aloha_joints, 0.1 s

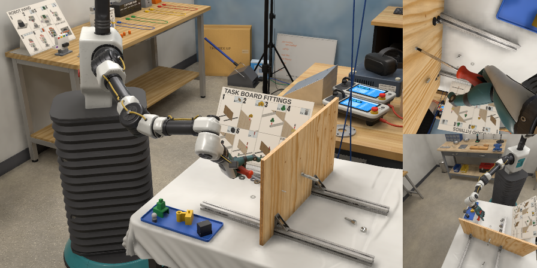R joints 37 65 51 97 -86 120, 499 -623 925, 84 53 -11, -17 6 -98, 0, tips 53 16 119, 18 29 73, 5 34 68, -9 33 61, -24 37 53. Torso joints 275. Base. Camera 148 -2269 1853, 10 89 -44, 99 -13 -3
[0.647, 1.138, 0.891, 1.685, -1.503, 2.088, 0.00, 0.053, 0.016, 0.119, 0.018, 0.029, 0.073, 0.005, 0.034, 0.068, -0.009, 0.033, 0.061, -0.024, 0.037, 0.053, 0.275, 0.000, 0.000, 0.000]

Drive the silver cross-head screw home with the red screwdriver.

[0.735, 1.047, 0.997, 1.235, -1.666, 2.128, 0.01, 0.053, 0.016, 0.119, 0.018, 0.028, 0.073, 0.006, 0.036, 0.065, -0.008, 0.037, 0.054, -0.023, 0.038, 0.053, 0.275, 0.000, 0.000, 0.000]
